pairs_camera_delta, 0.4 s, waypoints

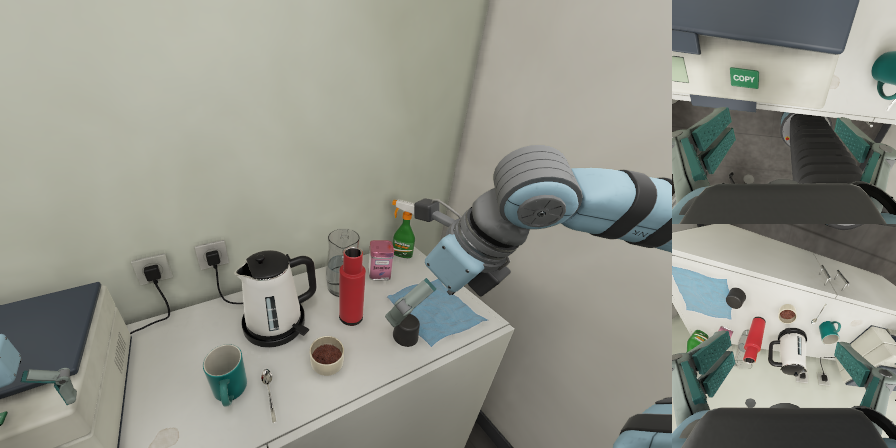R 127 110 457, -25 62 74, -77 34 -55, 120. L -467 291 447, 0 86 50, 84 -27 47, 120. Camera 706, 0 -86 -50

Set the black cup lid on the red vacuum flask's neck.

R: position x=-7 y=-7 z=+11 rotation rx=-3.0 ry=-0.5 rz=+4.9 grip=-14
